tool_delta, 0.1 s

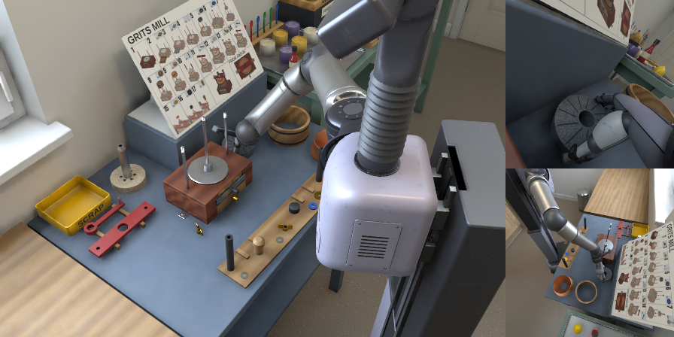R -48 1020 1175, -32 94 14, 35 -2 94, 81, tips 13 -7 104, 18 95 100, 4 96 102, -11 90 102. Base. Camera 1795, 0 69 73, 100 1 0

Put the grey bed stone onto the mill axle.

R505500488500500500494t500524503i499487504m500491502r501500500 B500500500
